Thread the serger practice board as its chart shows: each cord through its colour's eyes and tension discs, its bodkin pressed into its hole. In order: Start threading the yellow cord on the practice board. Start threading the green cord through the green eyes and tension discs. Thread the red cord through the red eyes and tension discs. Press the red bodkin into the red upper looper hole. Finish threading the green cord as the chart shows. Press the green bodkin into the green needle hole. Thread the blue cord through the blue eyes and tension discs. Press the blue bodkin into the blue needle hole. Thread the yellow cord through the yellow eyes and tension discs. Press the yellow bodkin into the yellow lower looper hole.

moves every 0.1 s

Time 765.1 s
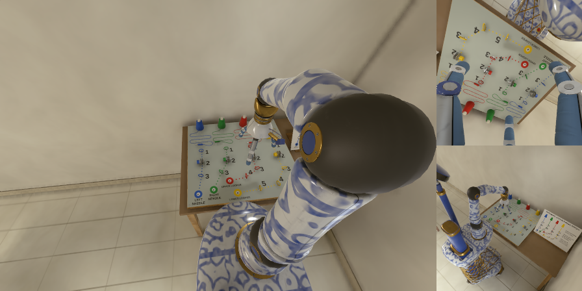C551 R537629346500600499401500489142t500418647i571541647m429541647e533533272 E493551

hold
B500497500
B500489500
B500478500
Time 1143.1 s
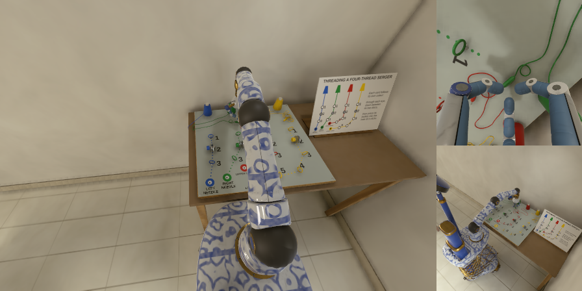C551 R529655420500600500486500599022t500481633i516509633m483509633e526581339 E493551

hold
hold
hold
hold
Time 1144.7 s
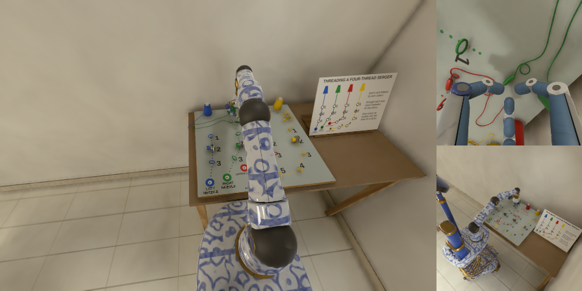C551 R529653420500600500486500599019t500483633i515509632m485509632e526581339 E493551

R500491500t500502499i498498499m503498499
R500495500t500499500i500500501m500500501
R500498500
Rt500499500m499501500
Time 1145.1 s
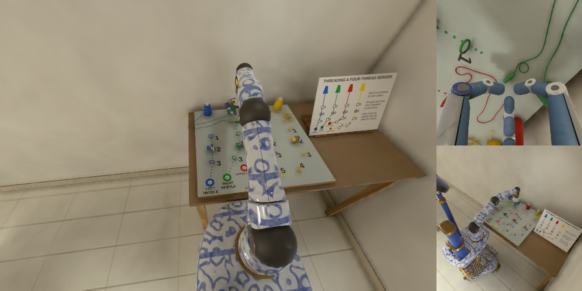C551 R529651420500600500486500599018t500483632i515509633m486508633e527581339 E493551

hold
hold
Ri500500499
hold
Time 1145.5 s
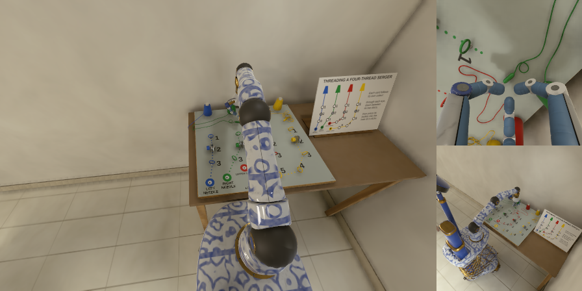C551 R529651420500600500486500599019t500483632i515509633m485509632e527581339 E493551

hold
hold
R513504491
R527509483
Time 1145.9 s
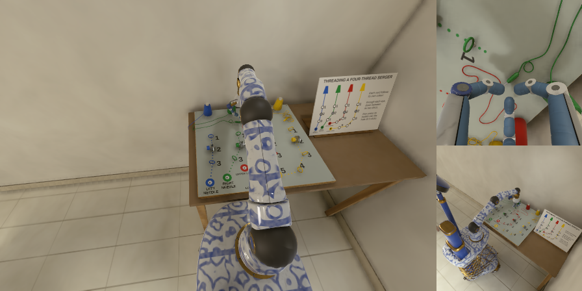C551 R533652417500600500486500599019t500483632i515509632m485509632e527578338 E493551

R534510479
R534511478
R533510479
R530509481
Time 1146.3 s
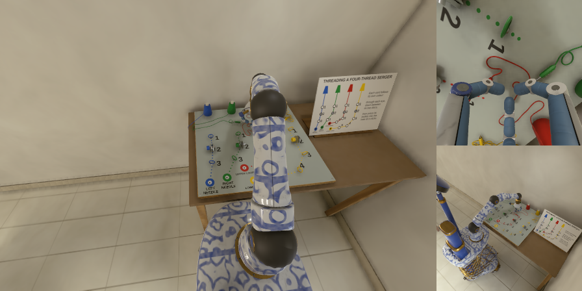C551 R548657408500600500486500599019t500483632i515509632m485509632e532569333 E493551

R518505488
R506501496
R500500500
hold
